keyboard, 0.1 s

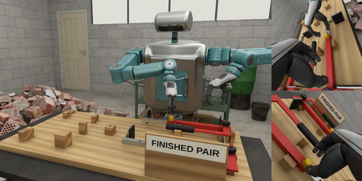R 174 309 963, 0 100 -2, -17 -2 -99, 36, tips 15 22 124, 21 72 125, 4 72 125. L 368 256 923, 0 100 0, 99 0 16, 40, tips 15 -19 125, 21 -75 125, 4 -74 126. Base. Camera 1222, 0 22 98, 100 0 0

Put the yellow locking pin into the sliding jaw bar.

R> a9 r15 w8 e1 L> x1
